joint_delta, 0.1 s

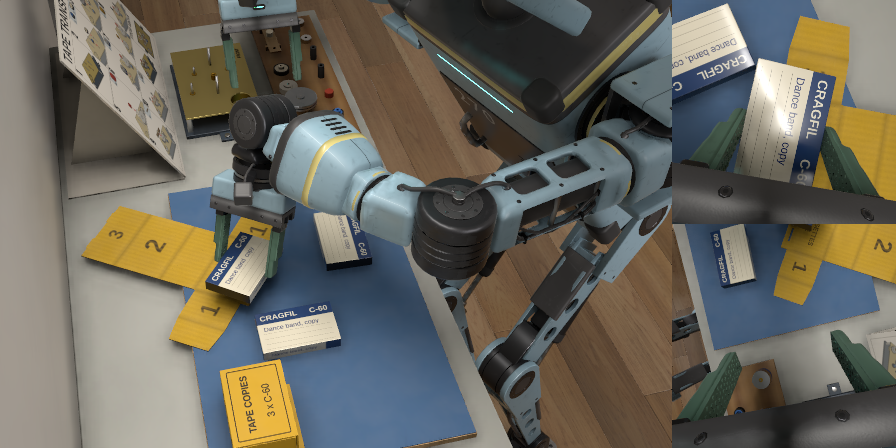R joints 121 64 -59 127 -69 91 1, 404 -216 198, 15 38 -91, 92 -38 -1, 86. L joints 122 2 -89 81 -112 101 109, 567 -14 63, 34 23 -91, 55 -84 -1, 70. Torso joints 354. Base. Camera 969 807 1046, -40 -58 -71, -83 56 0

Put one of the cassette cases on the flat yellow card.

R500500500501499499501500 L497446497425495497504495 B500500500
